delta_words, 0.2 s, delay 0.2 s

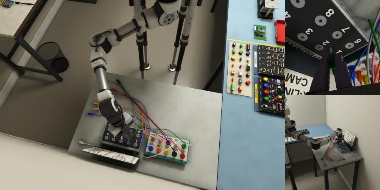R -111 864 156, 29 89 -35, 69 6 72, 11. Base. Camera 952, -5 92 40, 100 5 0

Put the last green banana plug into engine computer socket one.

R right 27 down 9 near 27 tipnear 5 cw 4 tipright 10 close 11
